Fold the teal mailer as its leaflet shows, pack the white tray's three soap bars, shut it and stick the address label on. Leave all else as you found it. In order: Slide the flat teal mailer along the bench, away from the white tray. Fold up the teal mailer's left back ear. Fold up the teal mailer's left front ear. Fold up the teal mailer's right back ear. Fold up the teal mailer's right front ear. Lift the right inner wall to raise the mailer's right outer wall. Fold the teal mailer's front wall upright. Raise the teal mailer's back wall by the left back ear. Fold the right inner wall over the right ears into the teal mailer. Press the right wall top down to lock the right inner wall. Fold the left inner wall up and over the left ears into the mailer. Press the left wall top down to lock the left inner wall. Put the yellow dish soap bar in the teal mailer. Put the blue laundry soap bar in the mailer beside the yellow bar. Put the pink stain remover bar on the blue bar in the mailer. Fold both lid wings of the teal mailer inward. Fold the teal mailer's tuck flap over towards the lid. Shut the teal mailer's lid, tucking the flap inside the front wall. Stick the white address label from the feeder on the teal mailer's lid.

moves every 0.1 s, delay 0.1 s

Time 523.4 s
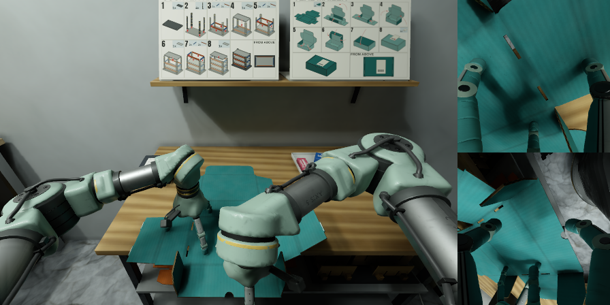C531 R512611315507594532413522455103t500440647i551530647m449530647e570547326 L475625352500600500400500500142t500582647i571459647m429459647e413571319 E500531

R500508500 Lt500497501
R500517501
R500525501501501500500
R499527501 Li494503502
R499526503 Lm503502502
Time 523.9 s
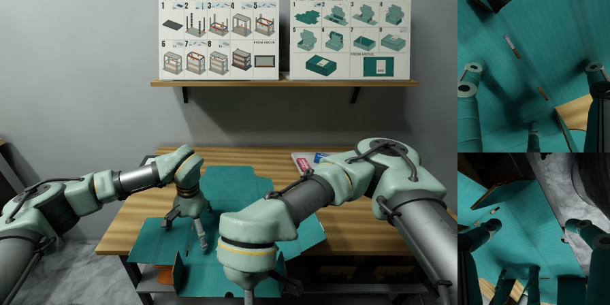C531 R512615315507594532413522455103t500440647i551530647m449530647e570551326 L475625352500600500400500500142t500582647i571459647m429459647e413571319 E500531

R500524506
R500518513
R501510518
R500497516
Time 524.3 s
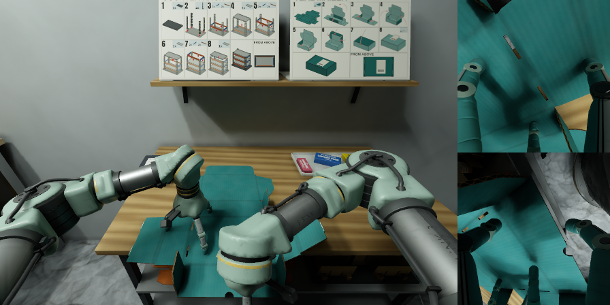C531 R512624317508594533413522456103t500440647i551530647m449530647e570557326 L475625352500600500400500501142t500582647i571459646m429459647e413571319 E500531

R500486510
R500477507 Li494504503m503501501
R500472509
R500472513
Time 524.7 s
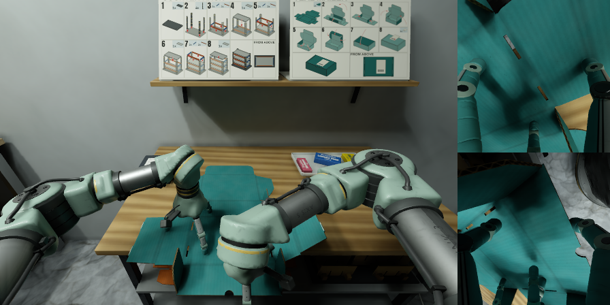C531 R512622322508594533413522456106t500440647i555531646m449530647e572555326 L475625352500600500400500501142t500582647i571459646m429459647e413571319 E500531

R500473516i494497501
R500475519 Lm504501501
R500477522i491496501
R500480524i489495501 Lm504501501
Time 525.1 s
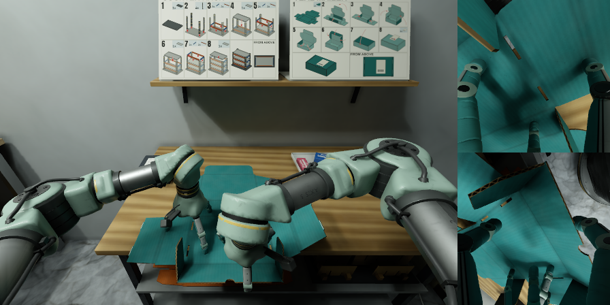C531 R512613326508594533413522456108t500440647i558533646m449530647e575549325 L475625352500600500400500500142t500582647i570458647m429459647e413571319 E500531

R500484525499500501500i488494501 Lt500497501
R500494522493500503500i487494501
R500504518487499504500i487494501 Li496505502
R500513513481499506500i487494501
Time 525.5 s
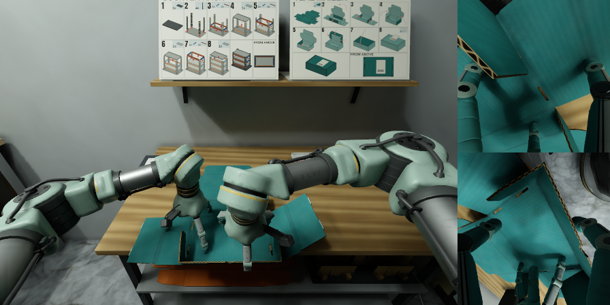C531 R513608334507595530413521455107t500440647i556532646m449530647e578546324 L475625352500600500400500500142t500582647i570458647m429459646e413571319 E500531

R501517510479499506500i487494501 Lm504500501
R500520508478500505500 Lt500497501
R500521507480500503500
R500520505483500501500 Li497505502
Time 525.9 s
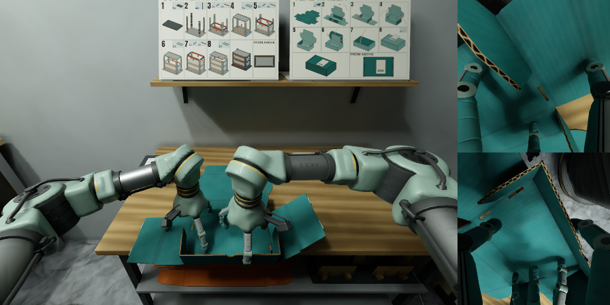C531 R513613337501600507413504452104t500440647i552531646m449530647e581554324 L475625352500600500400500500142t500583646i570459647m429459646e413571319 E500531

R500518504488500500500 Lm504500502
R500517503493500500500
R500517502 Lm505500502
R500517501 Li497506502
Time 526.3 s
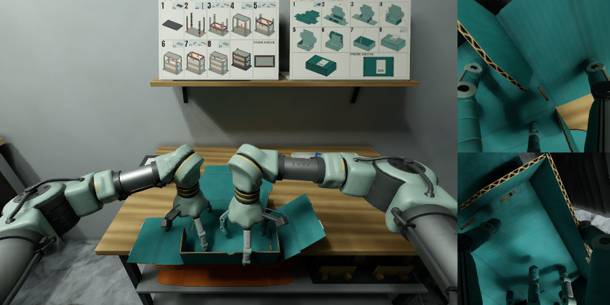C531 R513619337500600490413495452102t500440647i549529646m449530647e580559324 L475625352500600500400500500142t500583646i570459647m429459646e413571319 E500531

R500517501i495496501
R500512501i496497501
Ri497498501 Li497506502
Ri498499501 Lt500496502
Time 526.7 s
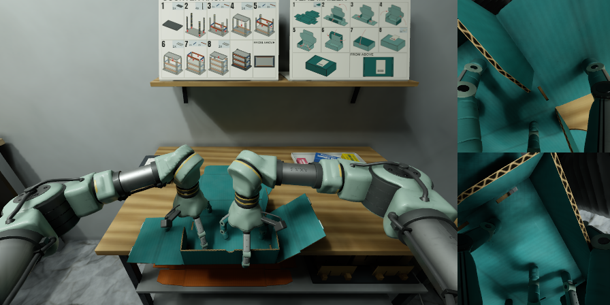C531 R512623338499599490413494452100t500440647i548528647m449530646e580562324 L475625352500600500400500500142t500583646i570459647m429459647e413572320 E500531

Ri498499501m498501501 Li498506502
Ri499499501
Ri499499501 L499505498
L499491498m504501501
Ri499499500m497500500 L499476498
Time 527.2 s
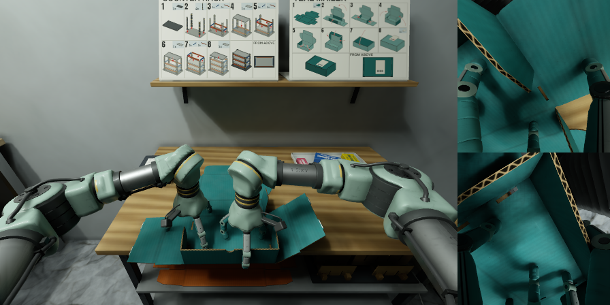C531 R512623338499600491413494452102t500440647i550529647m450530647e580562324 L475625352500600500400500500142t500582647i570459647m430459647e413571320 E500531

Rm496500500 L500461501501503500500t500497501i499504501m503501501
L501454506502505500500t500501499i501498499m498500500
Rm495500500 L503459513503510500500t500503498i502495498m496499499
L505468520504515501500t500503499
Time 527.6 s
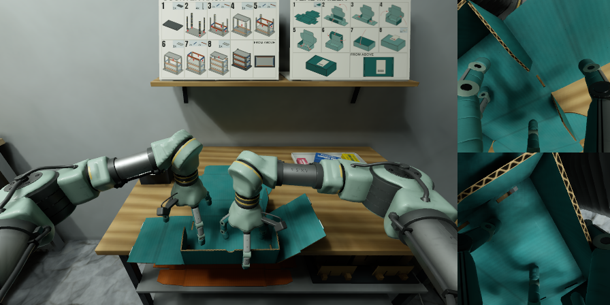C531 R513623338499600491413495452103t500440647i552530646m450530646e580562324 L475615352500600501400500502142t500579648i569464648m432459648e413564320 E500531

Rm494500500 L506476525504518501500
L506481525504519501500
L504487518503513500500
Ri497499501m493500501 L502493509502507500500
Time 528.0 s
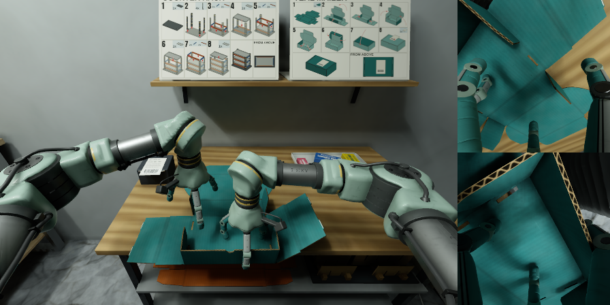C531 R512623338499600491413495452103t500440647i552530646m450530646e580562324 L477605361500600506403498524142t500582647i571459646m429459647e417556322 E500531

hold
hold
Rt500501500m492501500
hold
hold
